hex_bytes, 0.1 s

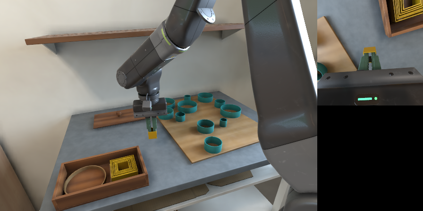R -42 358 546, 1 100 0, -100 1 -8, 7. Base. Camera 437, -2 42 91, 100 5 0

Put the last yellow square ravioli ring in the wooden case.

8D18CE8008077FB79BE8B800800800
